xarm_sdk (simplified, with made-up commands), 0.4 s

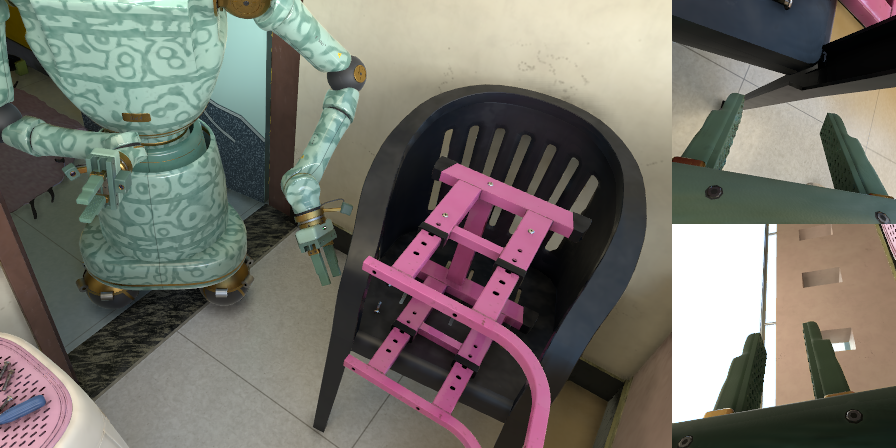R 469 -44 707, 98 -15 10, 9 -7 -99, 30. L 435 423 472, 62 32 -72, 76 -47 45, 60. Camera 1250 246 1389, -72 15 -67, 12 99 10
right.set_servo_cartesian([469.4, -44.0, 707.2, -84.3, -3.0, -98.9])
right.set_gripper_position(232)
left.set_servo_cartesian([435.2, 423.4, 471.8, 148.0, -32.4, 76.7])
left.set_gripper_position(465)

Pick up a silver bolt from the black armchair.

right.set_servo_cartesian([424.8, -2.2, 745.8, -53.1, -38.7, -110.9])
left.set_servo_cartesian([436.2, 460.5, 457.3, 167.2, -57.5, 43.1])
